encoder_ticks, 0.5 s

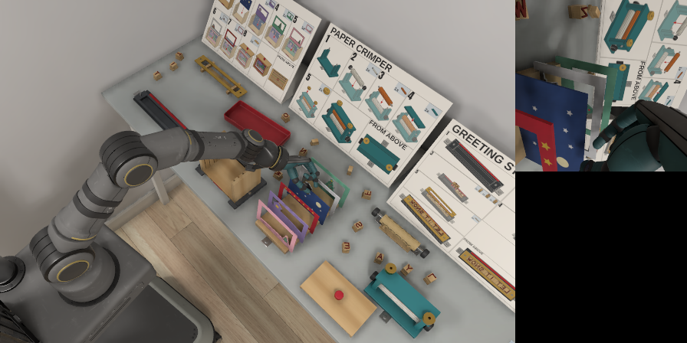R joints 15 42 -3 85 -84 32 41, 579 -292 118, -18 -77 -61, 98 -17 -8, 9, tips 13 24 104, 13 54 105, 5 37 62. Torso joints 542. Base. Camera 55 -513 1079, 42 32 -85, 61 -79 1
2221,2530,2016,3016,1087,2415,2518,9,13,24,104,13,54,105,5,37,62,542,0,0,2048

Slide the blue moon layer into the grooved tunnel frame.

2211,2550,2003,3021,1057,2408,2563,5,13,26,104,13,51,105,5,37,62,542,0,0,2048
